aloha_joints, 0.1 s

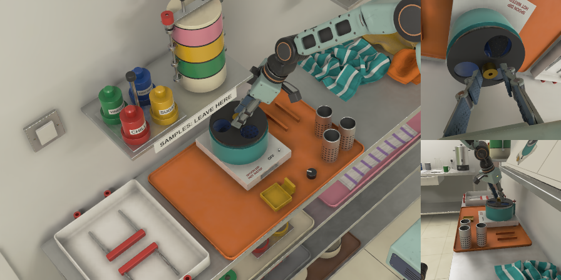R joints 20 41 28 98 5 24 -41, 644 103 168, 35 34 -87, -60 80 7, 40. Torso joints 421. Base. Camera -203 831 1474, 50 -37 -78, -66 -75 -7
[0.348, 0.720, 0.495, 1.705, 0.086, 0.412, -0.718, 0.29, 0.421, 0.000, 0.000, 0.000]

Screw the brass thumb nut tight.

[0.461, 0.855, 0.656, 1.528, -0.057, 0.659, -1.108, 0.29, 0.421, 0.000, 0.000, 0.000]
